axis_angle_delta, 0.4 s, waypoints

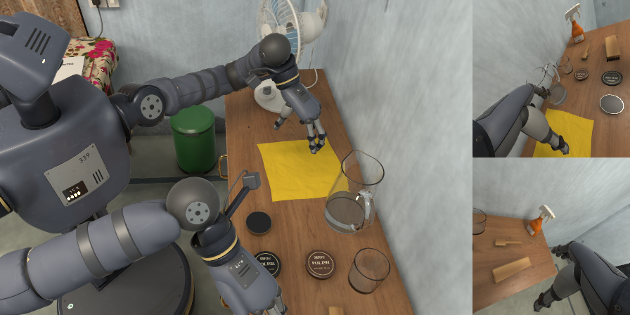R 615 35 264, 0 0 -100, 100 0 0, 96, tips 15 -12 123, 21 106 124, 4 106 125, -13 107 122, -28 104 102. L 416 434 227, -2 -3 -100, -100 -3 2, 96, tips 15 12 123, 23 -106 124, 6 -106 125, -10 -40 66, -22 -39 60. Camera 744 -152 859, -45 50 -74, 74 67 0

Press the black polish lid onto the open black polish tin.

right position: 0.0 0.0 0.0
left position: 7.4 -10.5 -9.8; rotation: -0.59 0.46 0.67 5.1; thumb: 0.0 0.0 0.0; index: -0.1 0.0 0.0; middle: 0.0 0.0 0.0; ring: 0.0 0.0 0.0; little: 0.0 0.0 0.0
